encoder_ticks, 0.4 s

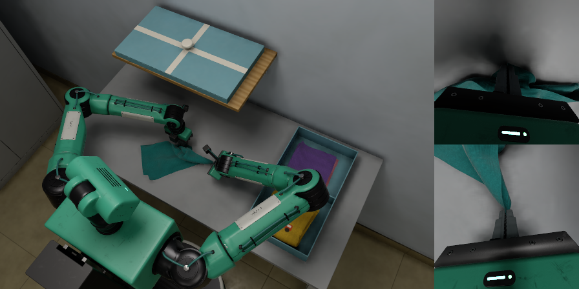R joints 102 30 -128 117 59 -28 15, 513 -25 22, 23 50 -84, 97 -6 23, 2. L joints 79 40 -94 108 79 -82 -111, 537 159 16, 0 0 -100, 0 -100 0, 2. Torso joints 583. Base. Camera -51 -509 1452, 39 32 -86, 52 -85 -8
3205,2385,590,3384,2716,1733,2223,2,2949,2504,976,3274,2942,1112,785,2,583,0,0,2048

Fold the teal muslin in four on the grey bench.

3204,2385,590,3383,2716,1733,2223,0,2961,2525,984,3297,2953,1099,785,5,583,0,0,2048
